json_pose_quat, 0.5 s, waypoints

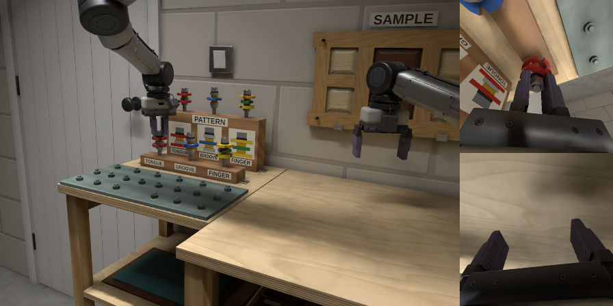R 251 -99 129, 0 0 -100, 0 -100 0, 94. L 480 491 114, 0 0 -100, -49 87 0, 20. Base. Camera -631 189 325, 97 7 -24, 8 -100 3
{"right": {"position": [0.251, -0.099, 0.129], "rotation": [0.000, 1.000, 0.000, 0.000], "gripper": 0.094}, "left": {"position": [0.480, 0.491, 0.114], "rotation": [0.002, -0.251, 0.968, -0.002], "gripper": 0.020}, "base": [0.000, 0.000, 0.000]}

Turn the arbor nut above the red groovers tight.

{"right": {"position": [0.250, -0.099, 0.129]}, "left": {"position": [0.479, 0.490, 0.114], "rotation": [0.001, -0.248, 0.969, -0.002], "gripper": 0.033}}
